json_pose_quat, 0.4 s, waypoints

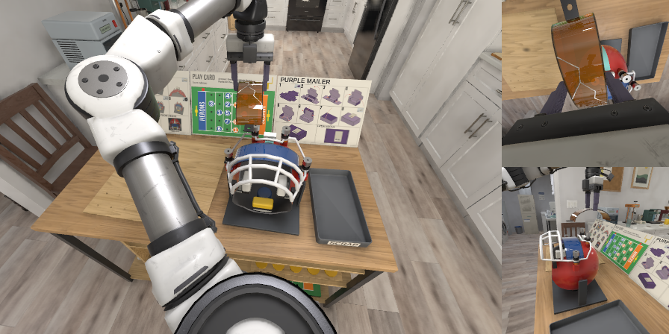R 808 35 416, 0 0 -100, 2 -100 0, 69. Base. Head 3 48. Camera 249 4 700, 67 4 -74, 5 -100 0
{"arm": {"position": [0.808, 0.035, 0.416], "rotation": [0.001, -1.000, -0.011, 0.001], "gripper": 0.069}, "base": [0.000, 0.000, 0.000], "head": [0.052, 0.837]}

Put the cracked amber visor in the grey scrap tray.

{"arm": {"position": [0.807, 0.035, 0.417], "gripper": 0.059}, "base": [-0.029, -0.078, -0.017], "head": [0.051, 0.837]}
